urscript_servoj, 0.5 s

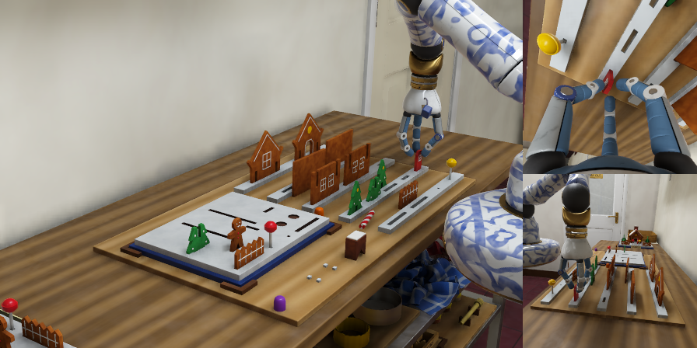R joints 27 55 -56 95 52 59 -77, 278 -447 852, 0 1 -100, 92 -40 0, 22, tips 0 -18 147, 17 10 147, -17 10 147. Torso joints 514. Camera 314 1274 1397, 18 -92 -34, -98 -20 1
servoj([0.4780, 0.9611, -0.9702, 1.6627, 0.9125, 1.0369, -1.3468])
rq_move(215)
set_thumb([0.000, -0.018, 0.147])
set_index([0.017, 0.010, 0.147])
set_middle([-0.017, 0.010, 0.147])
set_torso([0.514])

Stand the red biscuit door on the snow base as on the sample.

servoj([0.4888, 0.9781, -0.9496, 1.6668, 0.9287, 1.0125, -1.3572])
rq_move(255)
set_thumb([0.000, 0.002, 0.139])
set_index([-0.006, -0.004, 0.135])
set_middle([0.006, -0.004, 0.136])
